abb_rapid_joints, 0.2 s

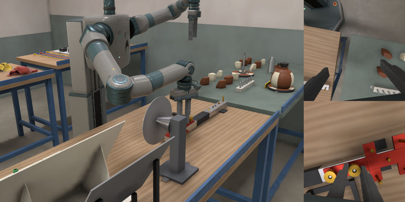R joints 59 48 -65 113 -109 98 102, 542 -268 61, 0 0 -100, -68 -73 0, 29. L joints 112 68 -83 121 -68 109 -123, 447 377 370, 0 0 -100, 0 100 0, 128. Torso joints 768. Base. Camera 830 -1605 648, -30 89 -33, 95 31 -1
T_ROB_R: MoveAbsJ [58.6,48.4,-65.2,113.2,-108.7,97.8,102.1], vmax, fine, tool0;
T_ROB_R: g_MoveTo 28.5;
T_ROB_L: MoveAbsJ [112.2,67.7,-82.8,120.6,-67.8,109.0,-122.8], vmax, fine, tool0;
T_ROB_L: g_MoveTo 128.0;
Set_torso [767.7];
Set_base [0.0,0.0,0.0];

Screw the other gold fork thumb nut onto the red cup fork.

T_ROB_R: MoveAbsJ [56.1,47.7,-61.8,113.1,-110.0,99.8,134.0], vmax, fine, tool0;
T_ROB_R: g_MoveTo 0.0;
T_ROB_L: MoveAbsJ [112.2,67.7,-82.9,120.7,-67.8,108.9,-122.8], vmax, fine, tool0;
Set_base [0.0,-0.2,0.0];
